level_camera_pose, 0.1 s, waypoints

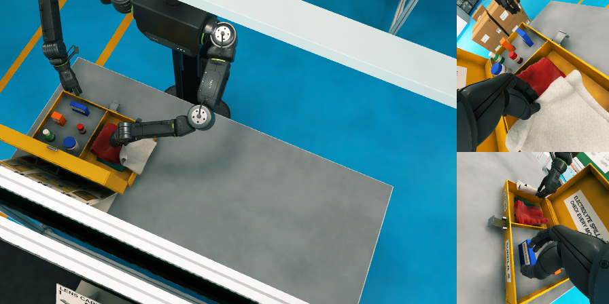R -549 1737 973, -4 100 8, 45 9 -89, 35, tips 13 15 104, 20 63 105, 5 62 105, -8 34 56, -18 32 50. L -333 1778 733, 23 97 -10, 89 -25 -38, 0, tips 13 -35 103, 19 -47 105, 5 -47 104, -9 -36 47, -18 -35 43. Base. Camera 1894, 6 93 37, 100 -6 0
R363934493496600508545509411035t500500500i500500500m500500500r500500500l500500500 L417945433523597490589475462000t500500500i500500500m500500500r500500500l500500500 B500500500

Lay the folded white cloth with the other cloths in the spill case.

Rl500500499 L414946434522597490589476462000t502484493i499510496m499508496r500501500l501500501
